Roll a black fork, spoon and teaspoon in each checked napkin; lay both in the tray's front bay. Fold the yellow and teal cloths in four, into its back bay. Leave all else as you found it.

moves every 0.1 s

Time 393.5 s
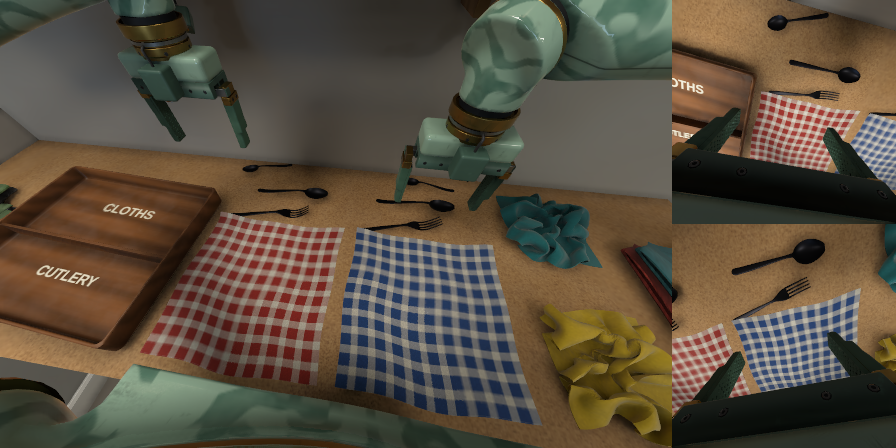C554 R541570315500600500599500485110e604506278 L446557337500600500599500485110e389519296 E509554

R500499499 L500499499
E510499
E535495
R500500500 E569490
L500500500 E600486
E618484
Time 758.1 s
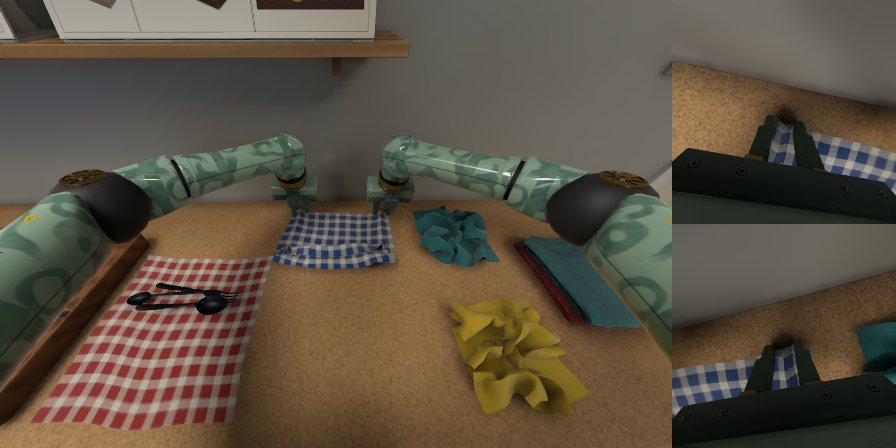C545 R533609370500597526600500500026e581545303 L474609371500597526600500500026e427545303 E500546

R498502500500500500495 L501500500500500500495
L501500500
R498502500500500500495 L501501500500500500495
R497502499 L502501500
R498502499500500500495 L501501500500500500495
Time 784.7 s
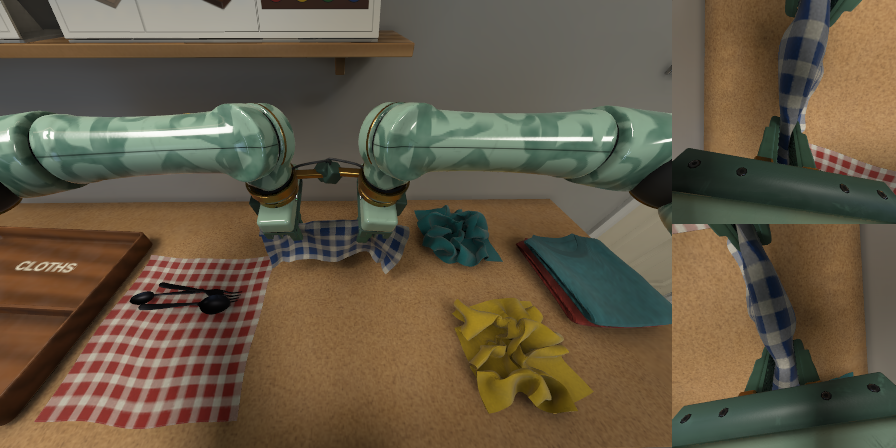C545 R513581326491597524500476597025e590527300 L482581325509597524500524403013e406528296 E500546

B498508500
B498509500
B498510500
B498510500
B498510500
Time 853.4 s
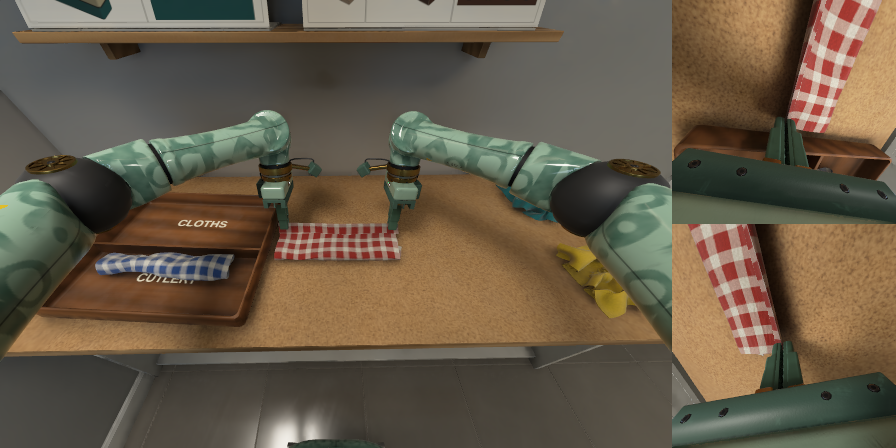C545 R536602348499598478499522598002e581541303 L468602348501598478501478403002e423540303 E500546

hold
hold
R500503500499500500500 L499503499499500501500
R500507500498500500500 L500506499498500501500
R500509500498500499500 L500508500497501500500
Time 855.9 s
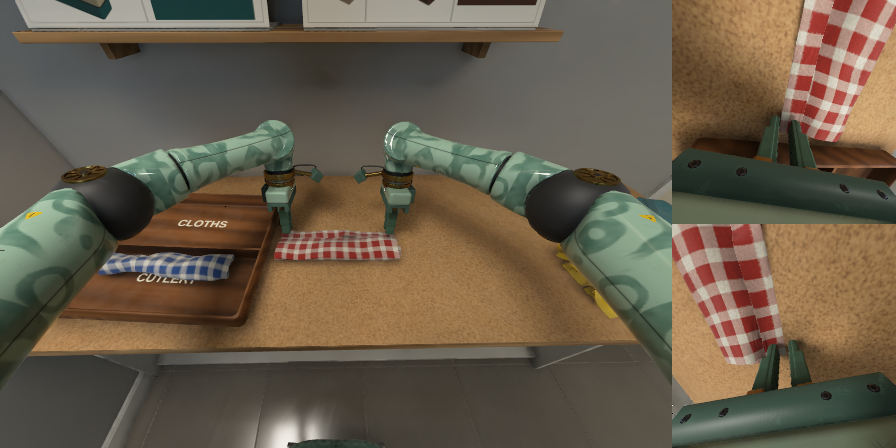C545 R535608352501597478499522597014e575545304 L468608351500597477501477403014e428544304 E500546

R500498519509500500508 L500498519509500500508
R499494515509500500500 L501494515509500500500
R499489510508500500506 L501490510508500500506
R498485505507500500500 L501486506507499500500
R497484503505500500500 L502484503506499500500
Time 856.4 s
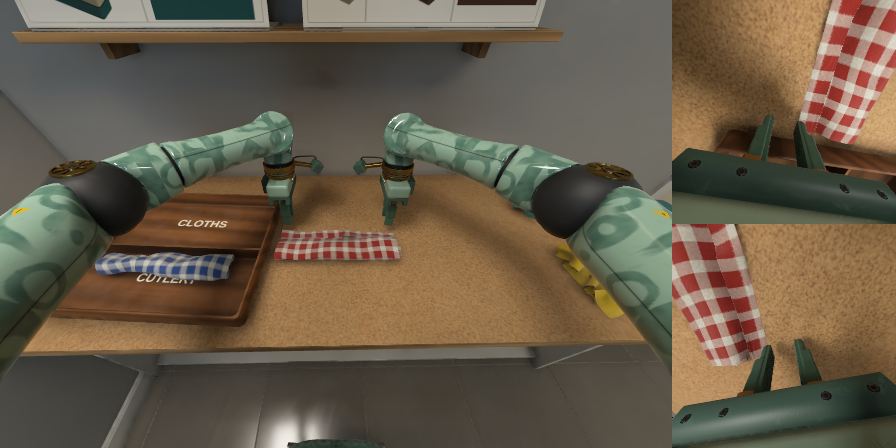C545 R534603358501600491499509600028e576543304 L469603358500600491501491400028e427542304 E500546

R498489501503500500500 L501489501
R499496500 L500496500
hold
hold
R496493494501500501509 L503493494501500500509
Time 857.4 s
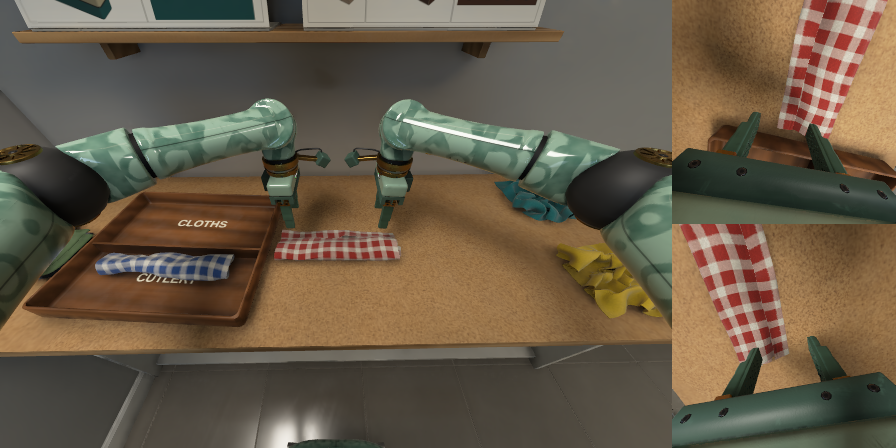C545 R527594350497600499499501600070e583537303 L474595349503600499500499400070e419537302 E500546

R484496478 L511496478502500498500
R484499477500500502508 L511499478500500498508
R484501477500500502500 L511501478
R486501477500500502506 L511502478499500498506
R487503479 L511503478
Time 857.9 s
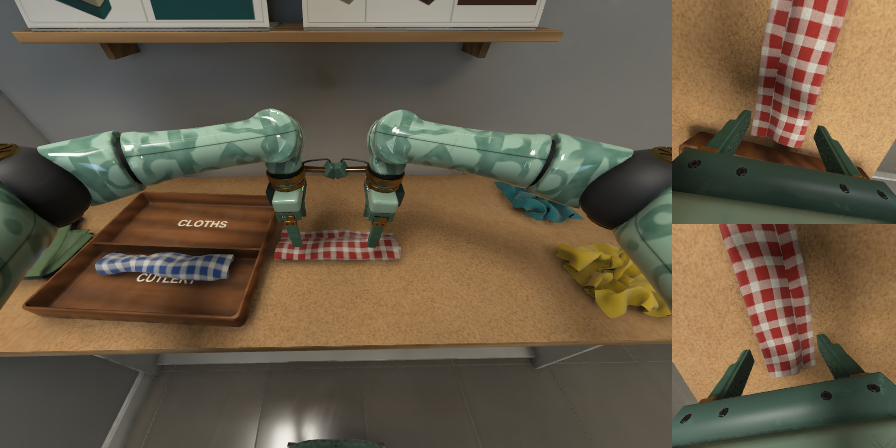C545 R519594338494600500499500600084e586537302 L480595338506600500501500400084e415536301 E500546

R489504482499500501500 L509504481500500499500
R493503488 L504503489
R498500495500500501500 L501501496
hold
hold
R500500500
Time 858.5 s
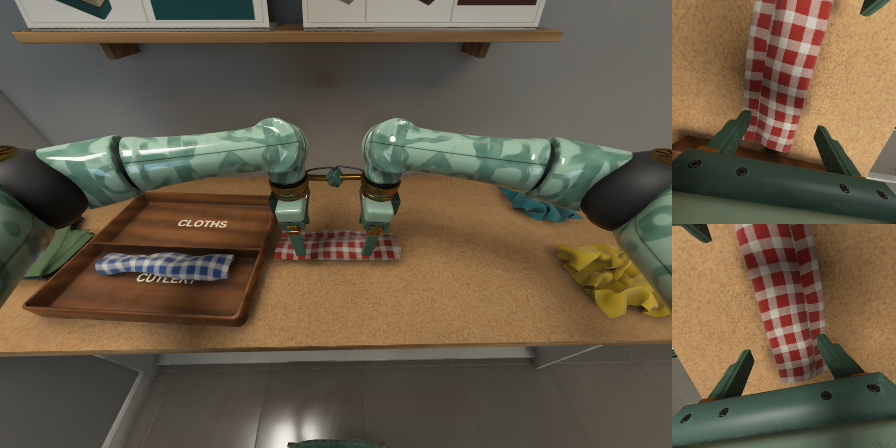C545 R517595335492600500499500600084e586537302 L482596334506600500501500400084e414536300 E500546

hold
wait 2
R500505498499500499506 L501504498499500500506
R500510497498500498513 L501510497498500501513
R499514496498500497500 L500514496498500502500
R499515497498499497500 L500515497498500502500
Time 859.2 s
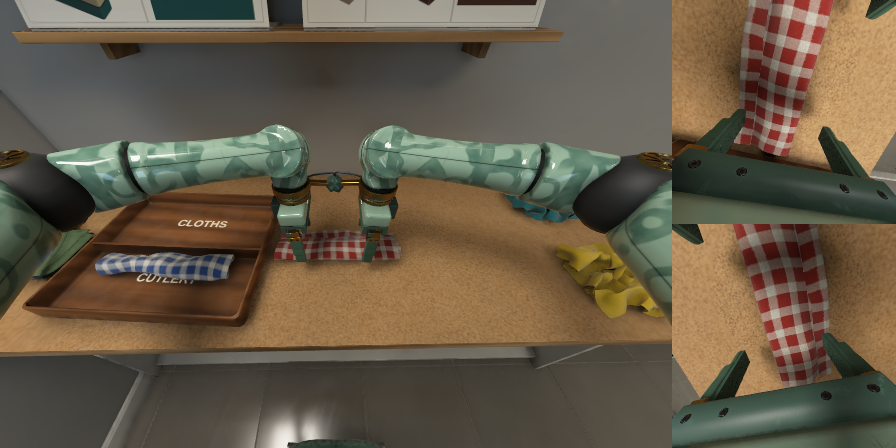C545 R517599334495600498499502600097e584539302 L482599333505600498501498400097e415538301 E500546

R500516498 L500516498
R501516499499500499500 L500516499
R500515499 L500515499
R499512499 L500512499
R500507499 L500507499
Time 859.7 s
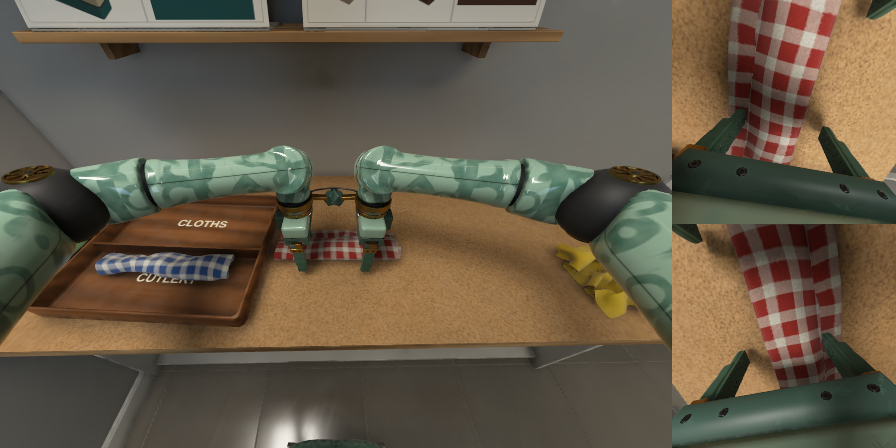C545 R517607333497600496499504600097e583543303 L482607333504600497501497400097e416543301 E500546

hold
hold
hold
R500500500 L500500500
R500501500
L500501499
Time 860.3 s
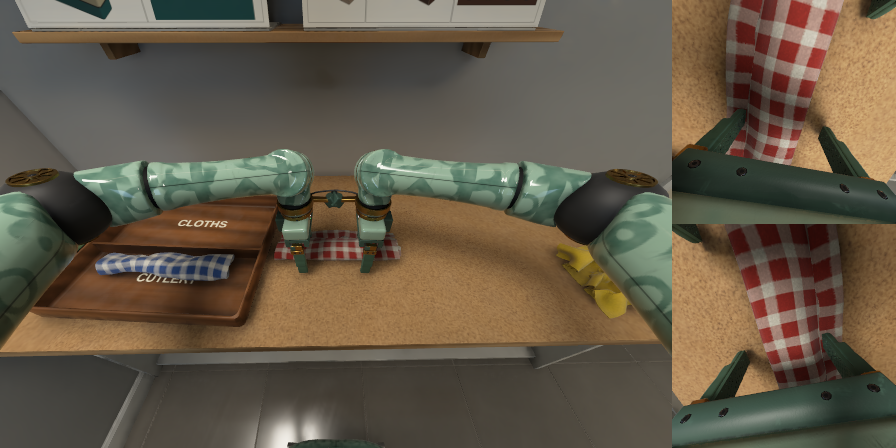C545 R517608333497600496499504600097e583544302 L482608333504600497501497400097e416543301 E500546

R500501499
hold
R500501499 L500500500
R500501501500500500503 L500501501500500500503
R500501502 L500501502
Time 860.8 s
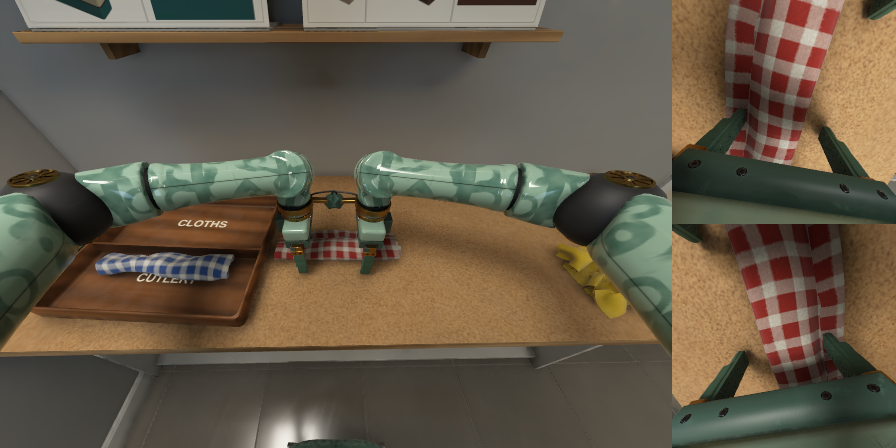C545 R517609334497600496499504600100e583544303 L482609333504600497501497400098e416544301 E500546

R500501504 L500501504500500500503
R500501505 L500501505
R500501505500500500503 L501501505
R500501505 L501500504
R500501505 L500500504500500500504
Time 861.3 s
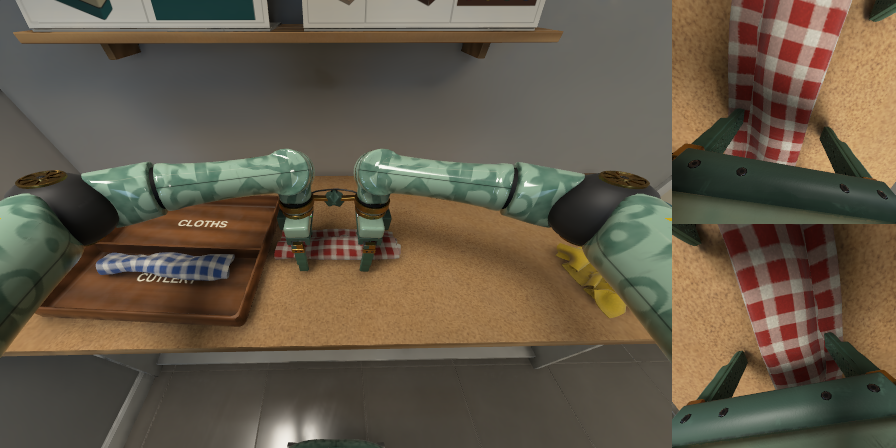C545 R517609336497600497499503600102e581545303 L482609335504600497501497400101e418544301 E500546

R500501505 L500501505
R500501504500500500504 L500501505
R501501505 L500500505
R501501505 L500500505499500500503
R500501505 L500501505
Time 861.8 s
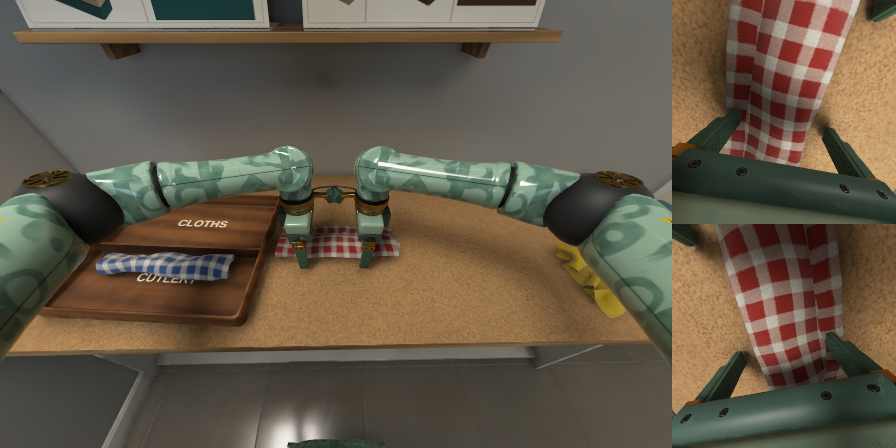C545 R517609338497600497499503600106e580545303 L482609338504600497501497400108e419545302 E500546

R500502505499500500504 L500501504500500500500
R500501505 L500501504
R501501504 L500501504
hold
hold
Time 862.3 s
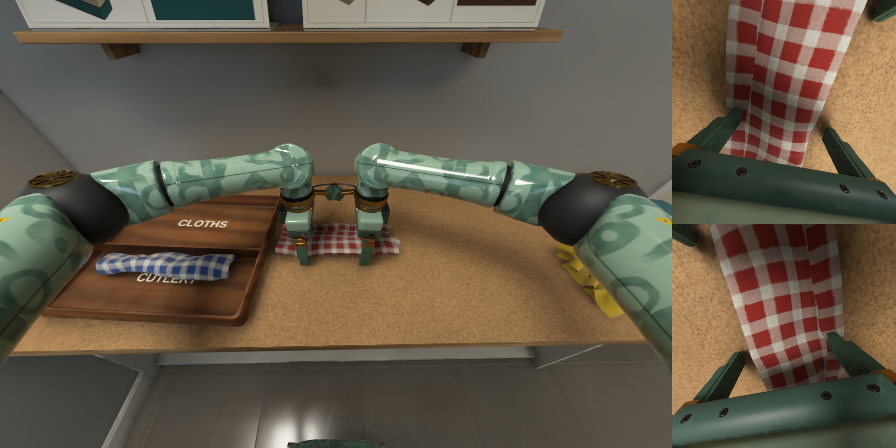C545 R517609340497600496499504600110e579545304 L482609340504600497501497400108e420545302 E500546

hold
R500497501500500501500 L500495501
R501492501501500501500 L499490501500500499500
R501488501501501502497 L500487501501500499500
R500487499501501502494 L500487499501500499494
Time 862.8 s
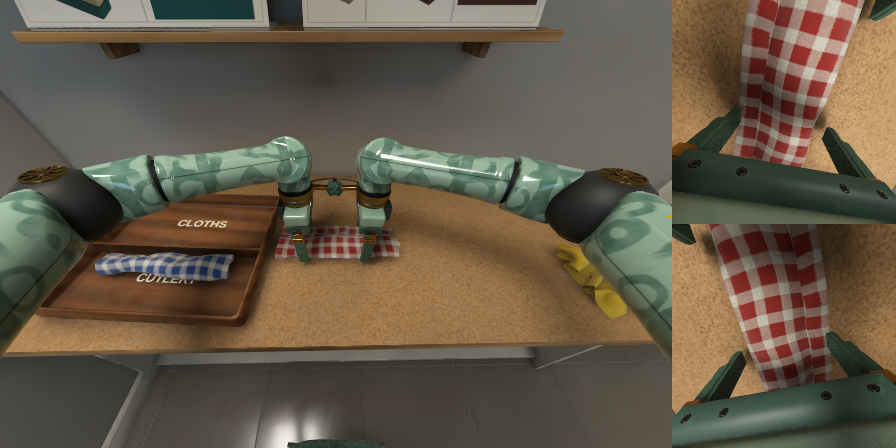C545 R517606341495600498500502600104e581544303 L482605340505600498501498400104e419543302 E500546

R499488496501500502494 L500488497501500499500
R499490493501500501494 L500490493501500499494
R499492489501500501494 L501493490501500499500
R499494487501500501494 L502494488501500499494
R500497491501500500495 L501497492501500499500
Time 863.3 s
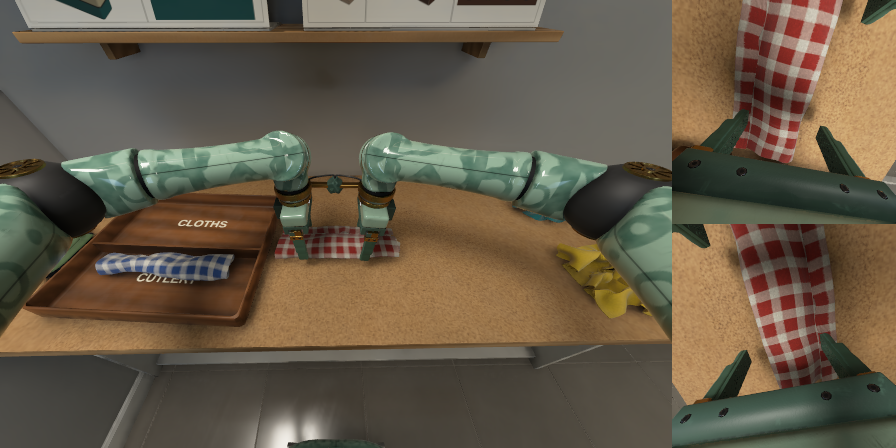C545 R517602337493600500499500600090e584541302 L482601336507600500501500400090e416541301 E500546

R500499497500500500500
hold
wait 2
L500499499
hold
R500502499500500500494 L500501499500500500494
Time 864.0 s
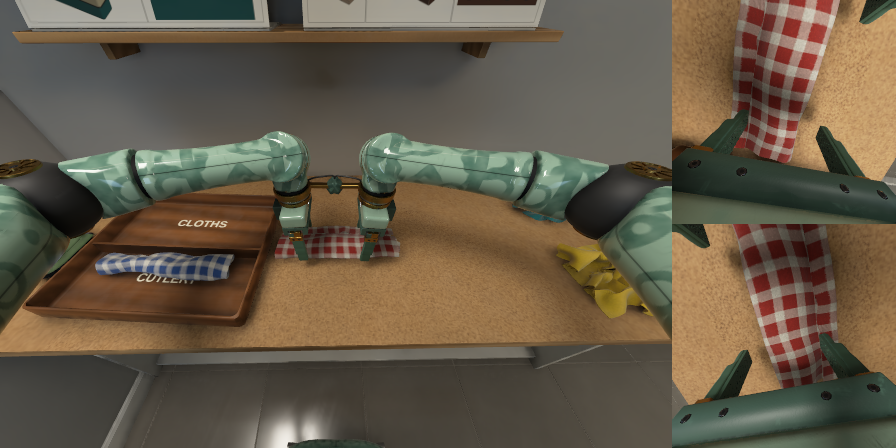C545 R517602336493600500499500600090e584541302 L482601336507600500501500400090e415540301 E500546

R499505499 L501506499
R499509500500499500494 L502510498500500500494
R499510500 L502511499
R500510500 L500510499500500500497
R500510500 L499510499
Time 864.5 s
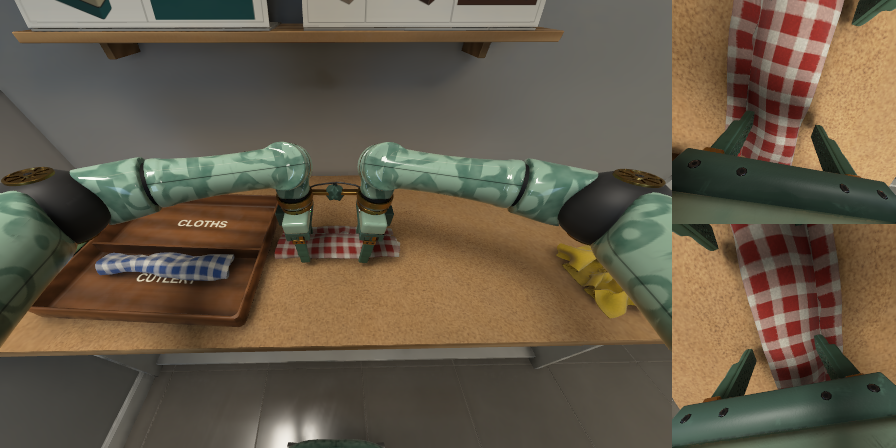C545 R516606336493600499498500600078e584544302 L483606336507600500501500400076e416543301 E500546

R500508499 L500508499
R500504499
R500500499501500500497 L500501500
hold
hold
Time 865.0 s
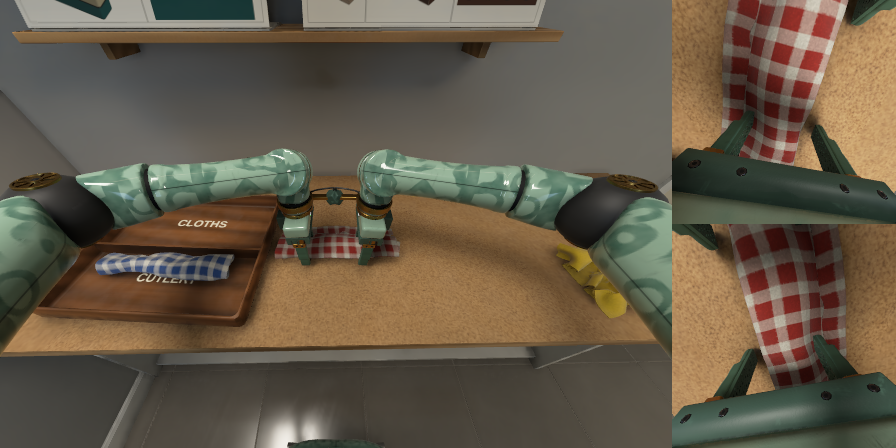C545 R516608336493600500498500600075e584545302 L483608336507600500501500400076e416545301 E500546

R500500500
L500499499
hold
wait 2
R500501499 L500501500
R500502499499501500500 L500502500501500501500
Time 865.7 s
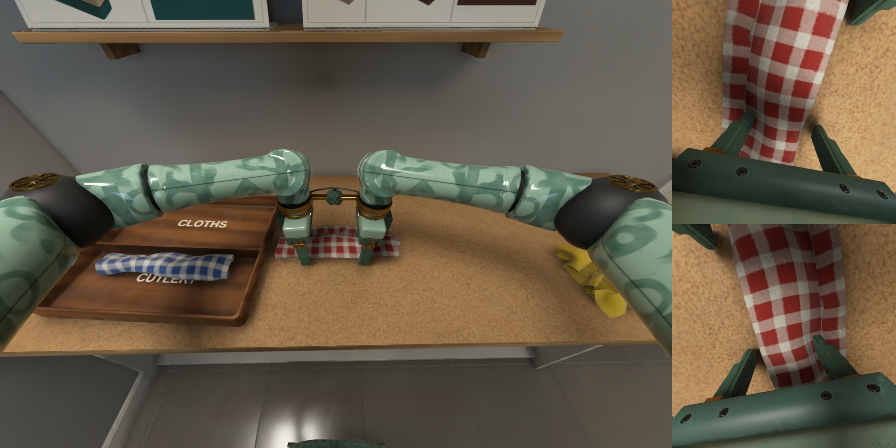C545 R516609336493600500499500600075e584546302 L483609336507600500501500400076e416545301 E500546

L500502500
hold
hold
hold
R500500499500500500497 L500499499500500500497
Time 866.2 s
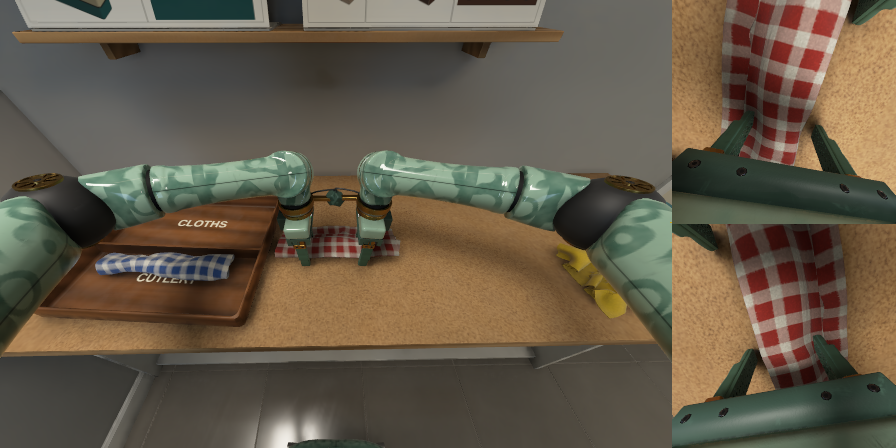C545 R516609336493600499499501600074e584546302 L483609336506600501501500400076e416545301 E500546

hold
R500499499500500500497 L500500499500500500497
hold
R500499500500500500497 L500500500500500500497
L500499500
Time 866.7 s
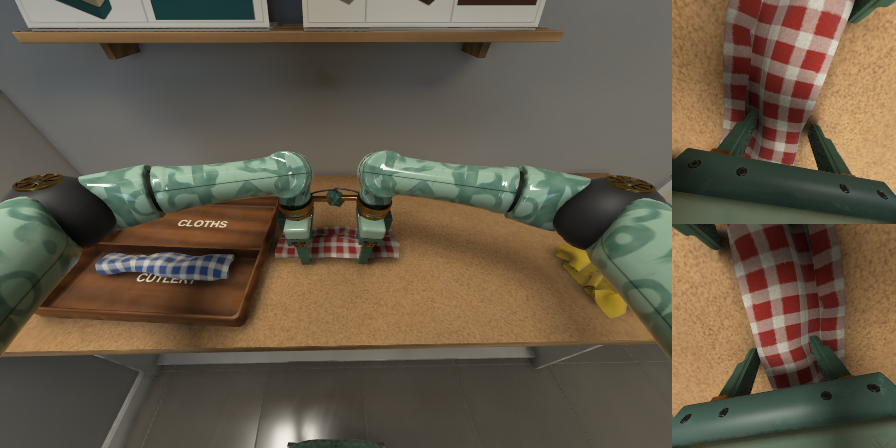C545 R516609336493600499499501600066e584546302 L483609336506600500501500400068e416545301 E500546

R500500499500500500497 L500499499500500500497
R500500499
R500500499500500500497 L500499500500500500497
L500499500
hold
hold
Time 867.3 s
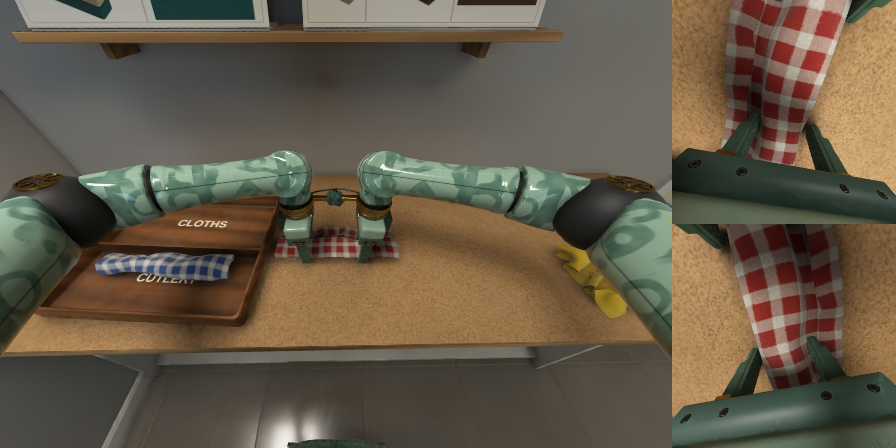C545 R516609336493600499499500600060e584546302 L483609336506600500501500400062e417545301 E500546

R500499499500500500497 L500500499500500500497
hold
R500499500500500500497 L500499499500500500496
hold
hold
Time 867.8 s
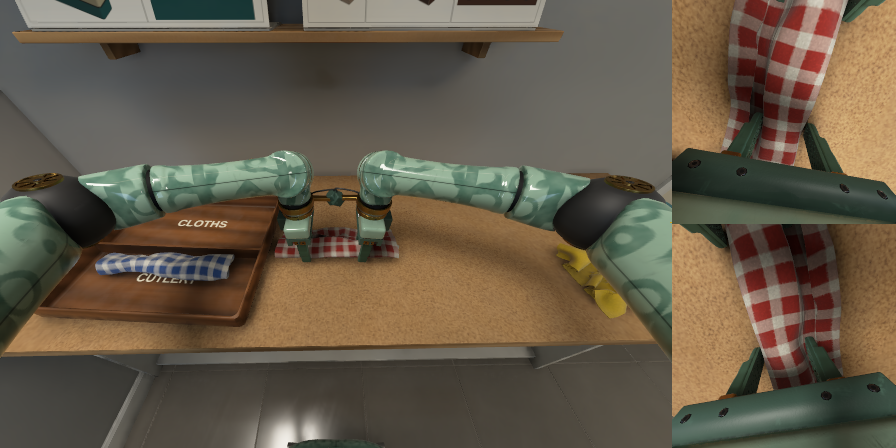C545 R516609336493600499499501600055e584546302 L483609336506600500501500400055e417545301 E500546

hold
R500500499500500500497 L500500500500500500497
hold
R500500499500500500497 L500500499500500500497
hold
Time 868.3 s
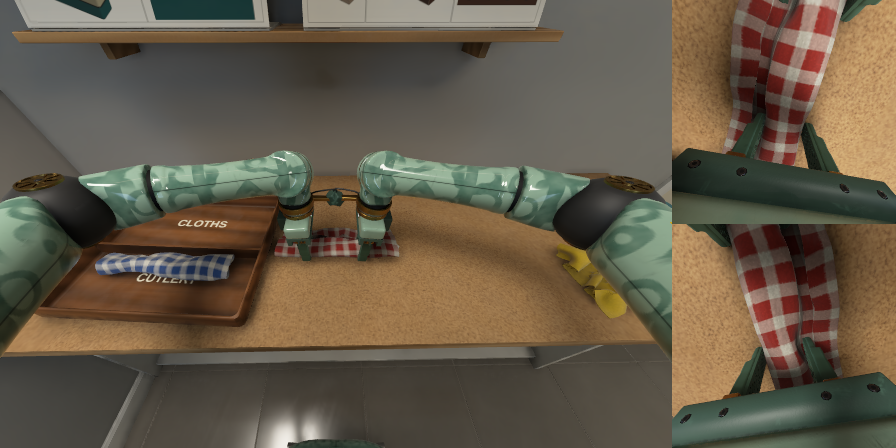C545 R516609336493600499499501600049e584546302 L483609336506600500501500400049e417545301 E500546

R500499499500500500497 L500499499500500500497
hold
hold
hold
R500499500500500500497 L500499500500500500497
